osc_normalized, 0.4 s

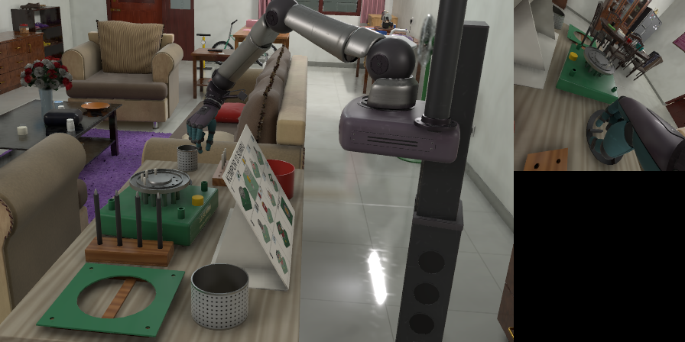R 624 -164 134, -1 2 -100, 31 95 2, 10, tips 15 29 125, 15 65 126, 6 43 74, -10 41 65, -21 39 59. Base. Camera -37 1343 666, 29 -89 -35, -95 -31 3

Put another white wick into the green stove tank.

[-0.076, -0.475, -0.090, -0.024, 0.012, -0.082, 0.79, 0.000, 0.000, 0.000, 0.000, 0.000, 0.000, 0.000, 0.000, 0.000, 0.000, 0.000, 0.000, 0.000, 0.000, 0.000, 0.000, 0.000, 0.000]
